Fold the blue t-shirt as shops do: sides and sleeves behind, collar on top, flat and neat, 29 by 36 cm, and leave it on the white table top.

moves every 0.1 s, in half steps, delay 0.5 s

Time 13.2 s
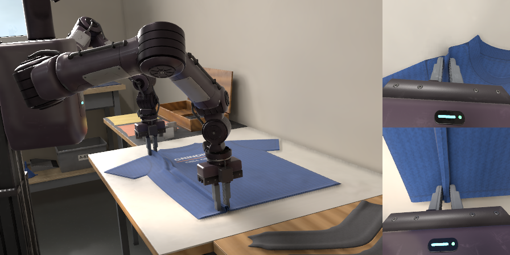C513 R512620526501600500593499538012e484510470 L454620669500600500593500538009e402497676

hold
hold
R497506498
hold
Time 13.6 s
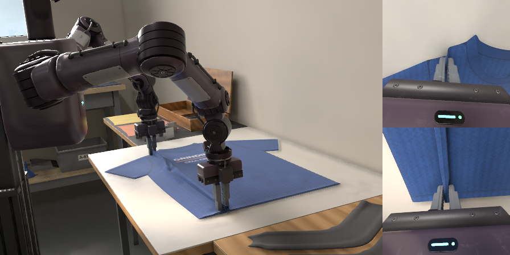C513 R512620526500600500593500538005e484510471 L454620669501600500593499538005e401497676

hold
R497504498
hold
hold
hold
hold
hold
R497506498 L494502498
hold
R495504496 L496504499
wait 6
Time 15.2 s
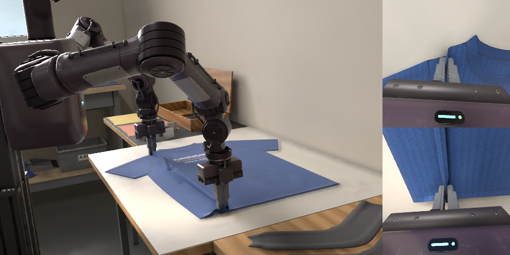C513 R512620526501600500593500538005e484510470 L454620669501600500593499538005e401497676

R497502498 L496502499
R501494498 L499492502
R504484498502500501495 L500482503
R508474499 L505474504499500502500
R508470499 L506468502
R510468500 L509466505
R513466503 L509466505501498498500
R515464504500498497500 L513464506502498497500
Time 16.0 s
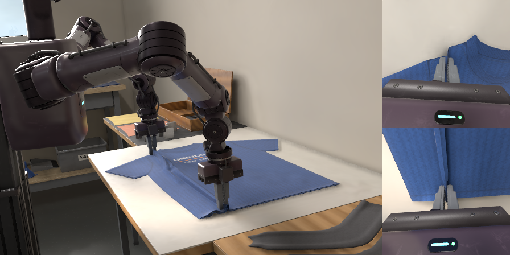C513 R513619526500600500593500538005e484510470 L454619669501600500593500538005e401497676

R515466504501500496500 L513462506502500497500
R516464505502500494500 L515462507504500495500
R518462504502500494500 L516460505502500494500
R519460505502500494500 L518458507502500494500
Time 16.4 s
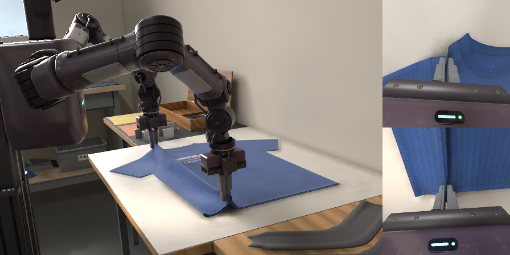C513 R515613526500600501593500538003e483507469 L456613671500600500592500538005e400494675

R519458508502500494500 L518458509502500494500e499480489
R521458506503500492500 L519458508503500492500
R522458507503500492500 L519458508503500492500
R522458507502500494500 L521456509502500494500
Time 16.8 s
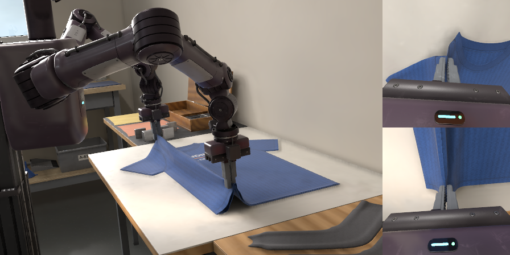C513 R519605528503600502592496538003e482503470 L460605672503600502592496539005e398490673

R522458507502500494500 L523456510504500495500
R524458509503500492500 L524456509504500495500
R525458507503500492500 L524456509503500492500
R525458507502500494500 L524456509503500492500
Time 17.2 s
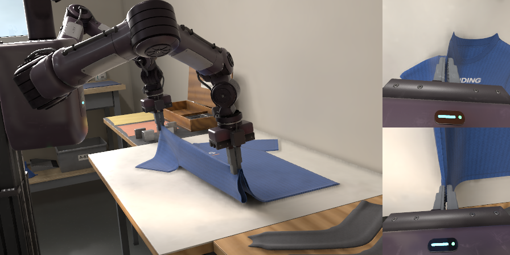C513 R523597530507600503592492538003e481499469 L464597674508600503592492538005e396486671

R524458509502500494500 L524458509502500494500
R525460510503500492500 L524460509502500494500
R527462508503500492500e498482516 L524460509502500494500
R525462507503500492500 L524460509502500494500
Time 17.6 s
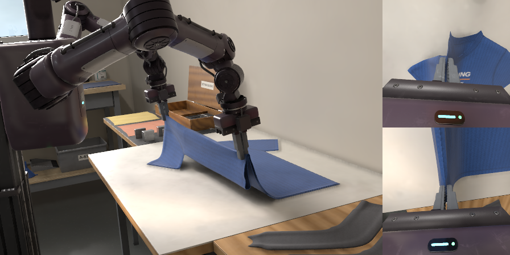C513 R530587532513599506592486538003e480496470 L470587677512599505591487538005e395483669

R524462509502500494500 L524462509502500494500
R522466507502500494500 L524464509504500495500
R524466509502500494500 L524466509504500495500
R523468506502500494500 L522468507502500494500
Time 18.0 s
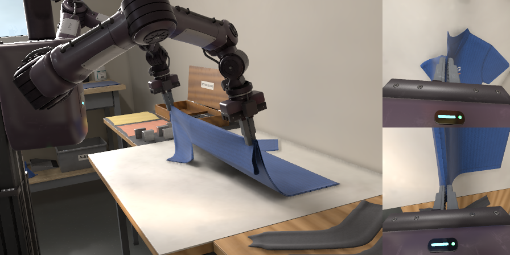C513 R536578535517598508591481537003e479493472 L476578679517598507591481538005e394481668

R521470506502500494500 L521470509502500494500
R519472508502500494500 L519472508502500494500
R521474506502500494500 L518472507504500495500
R519476505 L516474505502500497500
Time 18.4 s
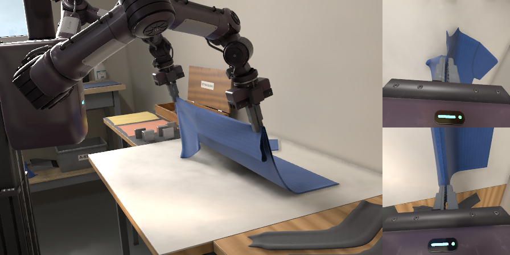C513 R541570537521597509590477537003e478489474 L482570682521597509590477537005e395478666

R515478504501500496500 L515478504501500496500
R507486501 L509486502
hold
hold
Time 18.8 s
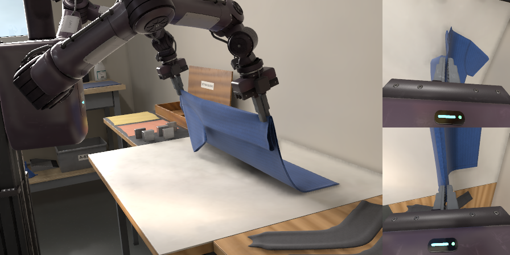C513 R546565539524596511589473537003e478487477 L487565684524596510589474537005e397477665

hold
hold
hold
hold
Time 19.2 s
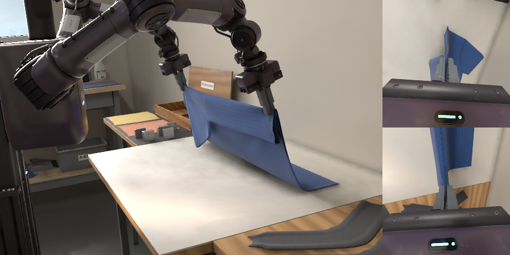C513 R549561540527596511588471537003e478486479 L490561685527596511588471537005e398476664

R498500496
hold
hold
hold
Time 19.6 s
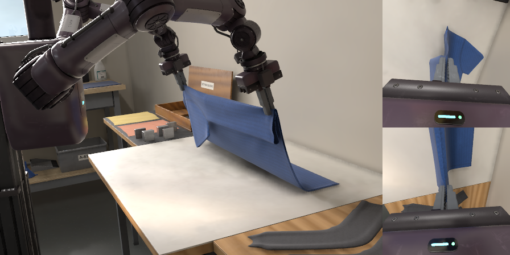C513 R549561540527596511588471537003e478486479 L490561685527596511588471537005e398476664

hold
hold
hold
hold
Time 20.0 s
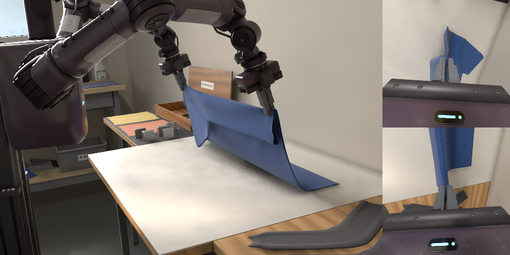C513 R549561540527596511588471537003e478486479 L490561685527596511588471537005e398476664

hold
hold
hold
hold
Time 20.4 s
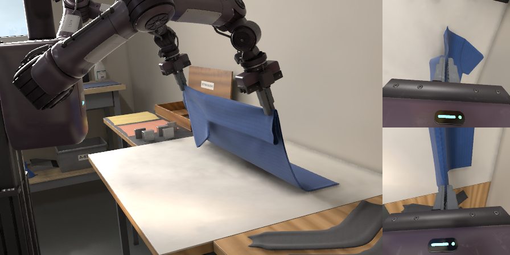C513 R549561540527596511588471537003e478486479 L490561685527596511588471537005e398476664

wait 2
R495510496 L495510496
R491520495 L492520497
R489526494 L490526497
R491526493501502498500 L487526494e505504504
R486524492 L485524493503500500500
R483520492 L485520490
R482518491 L480516489
R479514488 L477512490
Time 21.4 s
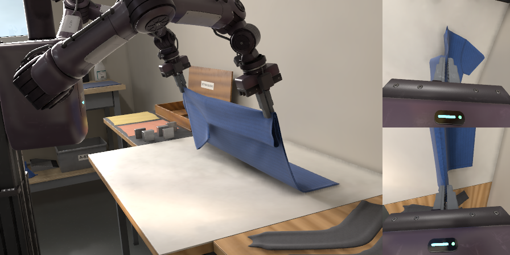C513 R549563540527596511588471537003e478487478 L490563685527596511588471537005e398477665

R474510487 L473510489
R468508485500500500500 L467508487
R464506481499500502500 L463506486499500502500
R461506482 L461504482
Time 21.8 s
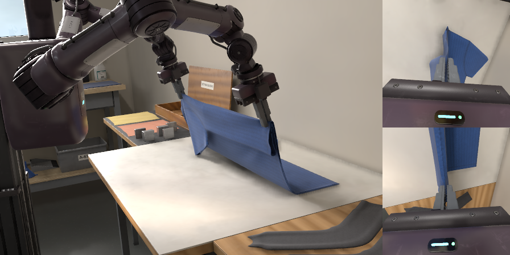C513 R546569539527596511589470536003e479489475 L487569684527596512588471537005e396478666

R461508482 L461506482500500503500
R461510482500500503500 L460508483
R462512483 L461510484
R465514483499500502500 L464514484499500502500
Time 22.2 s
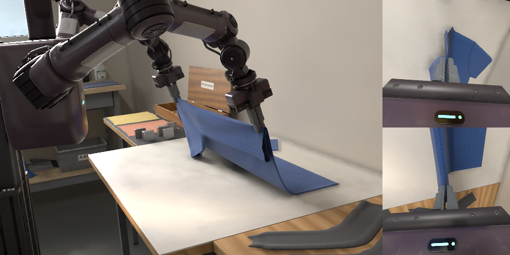C513 R542572537527596511588470536003e477490471 L483572682527596512588470537005e391480667

R467518484499500502500 L466518485
R467522484 L466522485500500503500
R467526484499500502500 L467524484500500503500
R467528484 L467526484500500503500
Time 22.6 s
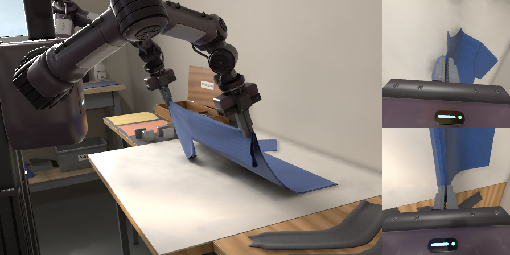C513 R534574534526596511589472536003e475491465 L475574678526596511589472537005e385480667

R468530485500500503500 L467528487499500502500
R468532485500500503500e497508490 L467530487499500502500
R468532485499500502500 L467532487499500502500
R468532485499500502500 L467532487500500503500
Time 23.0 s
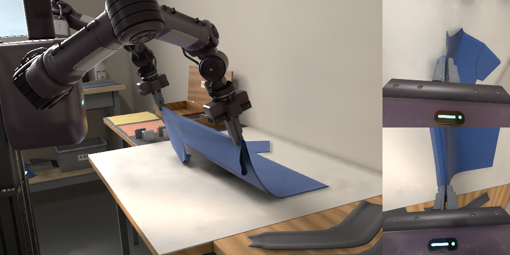C513 R525578530525596510589473537003e473493460 L466578675524596511589473537005e380481666

R468534485 L467532487500500503500
R470532484499500502500 L468532485
R468532485 L468530485499500502500e503498500
R470530486499500502500 L467528487
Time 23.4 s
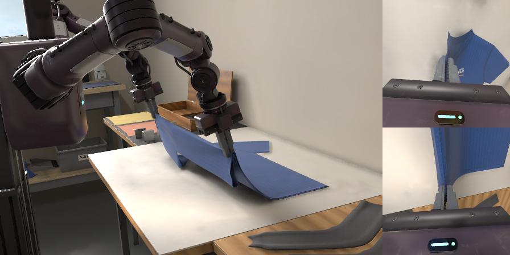C513 R520584528523597510590475537003e473495457 L461584673523597510589475537005e377482666

R470530486 L469528488500500503500
R470530486500500503500e500524487 L472528488500500503500
R472528488500500503500e500532484 L472528488498500503500
R473528486499500502500e500528487 L472528488
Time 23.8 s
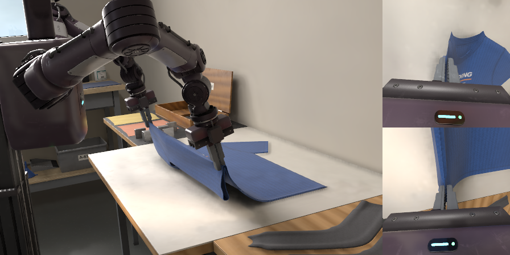C513 R512593525521597509590477537003e472498454 L453593669521597509590477537005e376483666

R473528486499500502500 L472526488500500503500
R474526487499500502500 L473526489500500503500
R474526487499500502500 L475526490
R476524489500500503500e499522494 L475524490499500502500
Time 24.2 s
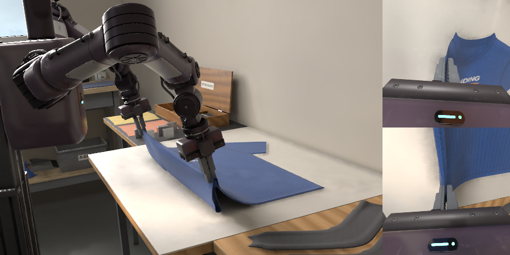C513 R506600522520598508590479537003e472502452 L447599667520598509590479537005e376482666

R477524490e497532488 L475522490
R476522489499500502500e499526492 L476522489500500503500
R476520489 L476520489
R477518490499500502500 L476518491499500502500
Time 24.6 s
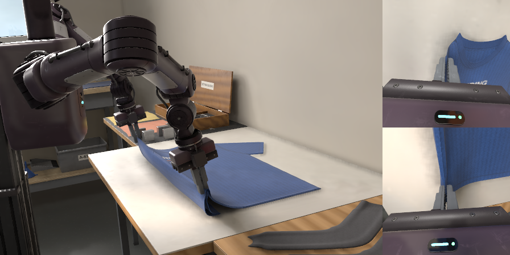C513 R500606520518598508591480537003e472507449 L441606664518598508591481537005e376484667

R477518490 L478516493499500502500
R480516489499500502500 L479516491500500503500
R480514489500500503500 L477514490500500503500
R482512491500500503500 L481512492
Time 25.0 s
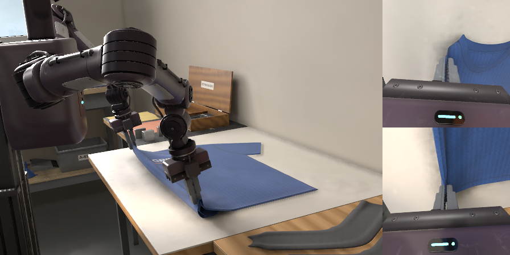C513 R495611518516598507591482537003e471512447 L436611662516598507591482537005e377485668

R487508494499500502500 L488506496
hold
hold
L498498499
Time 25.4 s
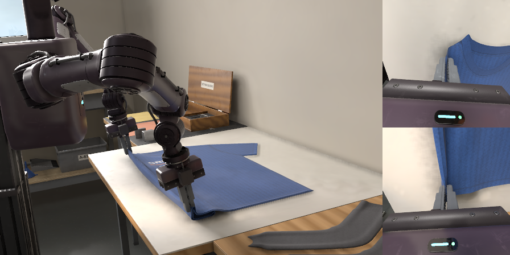C513 R491615516516599506591483538003e471514446 L432615661515599506591484537005e378486669

hold
hold
hold
R500498500
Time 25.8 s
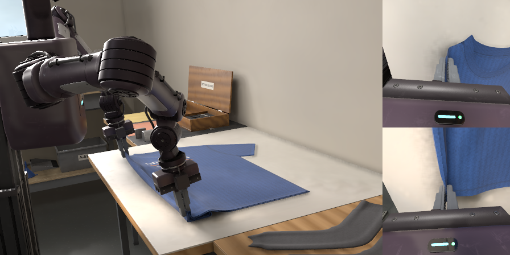C513 R488617515514599506591485538003e470515445 L429617660514599506591484537005e378486669

hold
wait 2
R500500497500500500540 L498498499499500502540
R500500497500500500540 L498498499499500502540
R498500499500500500540 L498500499500500500540
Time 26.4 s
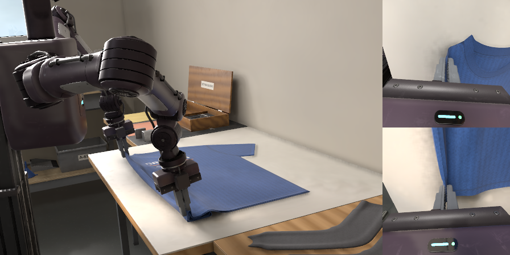C513 R488617515514599506591485538003e470515445 L429617660514599506591484538005e378486669

R497500498500500500540 L496500499500500500540
R497498498500500500540 L497498498500500500538
R498498499500500500539 L498498499
hold
hold
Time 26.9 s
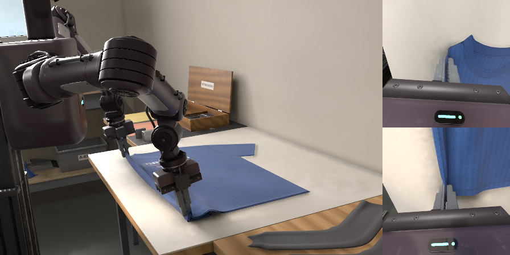C513 R489617515514599506591485538003e470515446 L429617660514599506591485538007e378487669

hold
hold
hold
hold
